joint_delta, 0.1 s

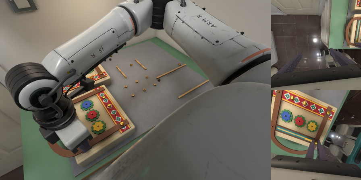R joints 101 19 -102 116 -84 78 -1, 336 -26 82, -1 0 -100, -99 -11 1, 13. L joints 145 60 -126 113 118 -93 45, 380 300 247, 0 0 -100, 0 -100 0, 128. Torso joints 372. Base. Head -41 48. Camera 129 -52 489, 50 -44 -75, -66 -75 0

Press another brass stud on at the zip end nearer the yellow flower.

R496499496500494497501487 L500499500499500500500500 B500500500 E500500
